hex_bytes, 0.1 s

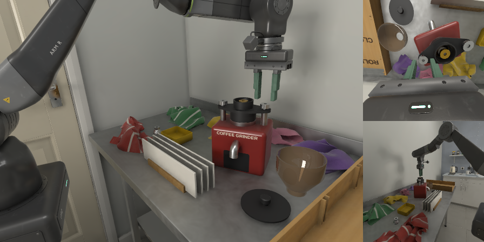R 223 169 614, 0 100 0, -73 0 69, 35. Base. Camera 396, -2 35 94, 100 7 0

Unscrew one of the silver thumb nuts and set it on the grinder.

7FE80084E800800800AE3800800800
